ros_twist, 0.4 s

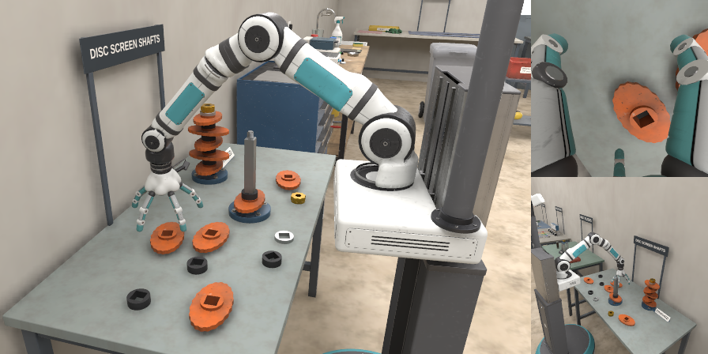R 652 -140 63, 2 -12 -99, -18 98 -12, 158, tips 0 -104 138, 98 -32 138, 61 84 138, -61 83 139, -98 -32 138. Base. Camera 215 965 703, 11 -91 -41, -99 -14 2

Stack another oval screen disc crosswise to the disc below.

twist: {linear: {x: -0.017, y: -0.045, z: -0.054}, angular: {x: -0.01, y: -0.02, z: 0.00}}
gripper: {position: 0.158}
thumb: {thumb_x: 0.000, thumb_y: 0.000, thumb_z: 0.000}
index: {index_x: 0.000, index_y: 0.000, index_z: 0.000}
middle: {middle_x: 0.000, middle_y: 0.000, middle_z: 0.000}
ring: {ring_x: 0.000, ring_y: 0.000, ring_z: 0.000}
little: {little_x: 0.000, little_y: 0.000, little_z: 0.000}
cmd_vel: {linear: {x: 0.000, y: 0.000}, angular: {z: 0.000}}
